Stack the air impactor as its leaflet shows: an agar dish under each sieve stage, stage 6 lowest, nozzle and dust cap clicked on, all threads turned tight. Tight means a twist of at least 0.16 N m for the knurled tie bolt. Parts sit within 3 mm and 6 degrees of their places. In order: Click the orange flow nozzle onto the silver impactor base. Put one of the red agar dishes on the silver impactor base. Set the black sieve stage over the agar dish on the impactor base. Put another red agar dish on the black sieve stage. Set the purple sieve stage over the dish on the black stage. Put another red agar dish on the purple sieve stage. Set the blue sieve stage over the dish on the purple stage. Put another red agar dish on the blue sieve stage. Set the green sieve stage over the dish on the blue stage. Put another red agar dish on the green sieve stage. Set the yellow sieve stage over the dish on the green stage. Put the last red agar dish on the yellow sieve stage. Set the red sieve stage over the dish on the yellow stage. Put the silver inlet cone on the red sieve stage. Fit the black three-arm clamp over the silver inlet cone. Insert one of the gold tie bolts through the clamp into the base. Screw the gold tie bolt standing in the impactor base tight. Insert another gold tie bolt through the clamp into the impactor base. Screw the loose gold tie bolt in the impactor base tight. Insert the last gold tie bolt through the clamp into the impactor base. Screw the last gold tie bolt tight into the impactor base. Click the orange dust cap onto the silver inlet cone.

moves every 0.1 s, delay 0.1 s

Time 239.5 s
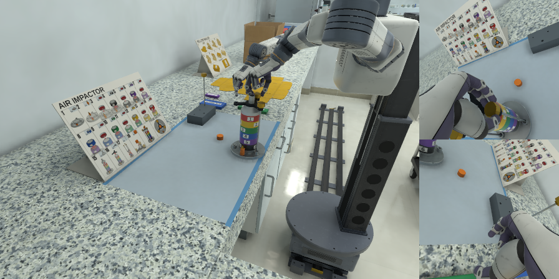C530 R540614573500600499418500443037t515511625i515582625m506544574r490540566l479539560e619557645 L544585489501600500599499489020t516470624i524435625m506435625r490461559l479461553e577518405

L499501500501545500500
L499501500501542500500t500482494r500499499l500499499
L499501500501540500500
L499501500501539500500e502513497
L499501501501540500500t499482494r500498499l500499500e494518501
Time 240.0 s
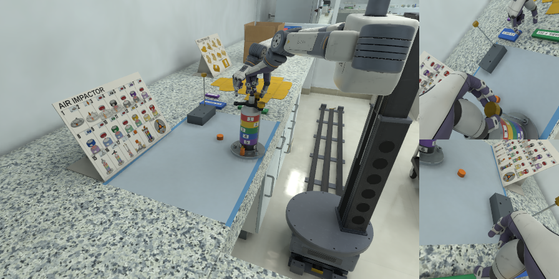C530 R540614573500600500418500443037t515511625i515582625m506544574r490540566l479539560e619557645 L544585488500600499560499420020t516470624i524435625m506435625r490459557l478459551e588527393

L499501501501543500500e487520505
L499501501500545499500e480519510
L499501501500548499500
L499501501500553499500
L499501501500555499500
